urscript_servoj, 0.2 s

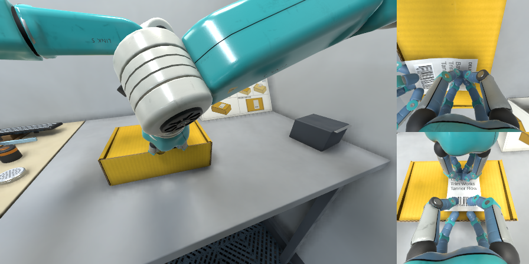R joints 88 13 -96 102 -148 77 63, 448 75 921, 71 21 -67, -27 -80 -53, 26, tips 0 -19 123, 19 0 123, 0 20 123, -20 0 123. L joints 74 25 -64 69 -107 92 117, 531 100 910, 0 3 -100, 49 87 3, 0, tips 0 6 121, 4 0 121, 0 -6 121, -5 0 121. Torso joints 469. Base. Head 0 29. Camera 165 0 1089, 88 0 -48, 0 -100 0
servoj([1.5409, 0.2291, -1.6711, 1.7819, -2.5893, 1.3439, 1.0982]) # right
rq_move(203) # right
set_thumb([0.000, -0.019, 0.123]) # right
set_index([0.019, 0.000, 0.123]) # right
set_middle([0.000, 0.020, 0.123]) # right
set_ring([-0.020, 0.000, 0.123]) # right
servoj([1.2834, 0.4366, -1.1109, 1.2103, -1.8592, 1.6055, 2.0344]) # left
rq_move(255) # left
set_thumb([0.000, 0.006, 0.121]) # left
set_index([0.004, 0.000, 0.121]) # left
set_middle([0.000, -0.006, 0.121]) # left
set_ring([-0.005, 0.000, 0.121]) # left
set_torso([0.469])
set_base([0.000, 0.000, 0.0000])
set_head([0.0014, 0.5001])

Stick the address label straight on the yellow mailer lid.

servoj([1.5393, 0.2301, -1.6718, 1.7877, -2.5905, 1.3487, 1.1010]) # right
set_ring([-0.019, 0.000, 0.123]) # right
servoj([1.2658, 0.4255, -1.1233, 1.1892, -1.8621, 1.5919, 2.0227]) # left
rq_move(254) # left
set_thumb([0.000, -0.016, 0.106]) # left
set_index([-0.027, 0.000, 0.094]) # left
set_middle([0.000, 0.025, 0.096]) # left
set_ring([0.025, 0.000, 0.095]) # left
set_base([0.000, 0.000, -0.0003])
set_head([-0.0010, 0.4996])
